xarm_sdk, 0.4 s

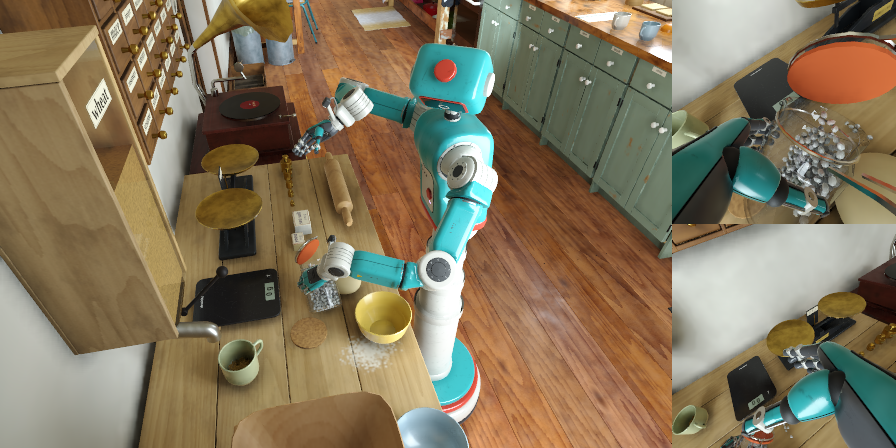R 387 -24 350, 57 67 -48, 59 -74 -32, 63, tips 10 -8 81, 14 69 82, 3 70 83, -8 70 80, -19 69 68. L 404 152 89, -21 -46 -86, -98 8 20, 63, tips 11 10 80, 14 -72 81, 2 -71 83, -9 -69 81, -19 -63 70. Camera 446 901 890, -10 -76 -64, -98 17 -5
right.set_servo_cartesian([387.4, -24.2, 349.5, -146.7, -54.8, 10.6])
right.set_gripper_position(850)
right.move_thumb(9.8, -7.6, 81.3)
right.move_index(13.9, 69.4, 82.1)
right.move_middle(2.6, 69.8, 82.7)
right.move_ring(-8.3, 70.1, 80.3)
right.move_little(-18.6, 68.6, 67.6)
left.set_servo_cartesian([404.2, 152.0, 89.1, 166.8, -27.4, -88.2])
left.set_gripper_position(850)
left.move_thumb(10.8, 10.2, 80.3)
left.move_index(13.8, -71.9, 80.7)
left.move_middle(2.3, -70.9, 82.9)
left.move_ring(-8.6, -69.2, 81.1)
left.move_little(-18.6, -63.2, 70.3)

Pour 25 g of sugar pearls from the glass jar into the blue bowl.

right.set_servo_cartesian([387.3, -24.1, 349.6, -146.7, -54.8, 10.6])
left.set_servo_cartesian([403.0, 153.3, 98.7, 161.8, -28.3, -85.8])
left.set_gripper_position(760)
left.move_thumb(9.1, -29.9, 78.4)
left.move_index(13.5, -45.0, 84.3)
left.move_middle(3.7, -50.3, 82.6)
left.move_ring(-8.0, -57.6, 82.8)
left.move_little(-17.6, -61.2, 71.3)
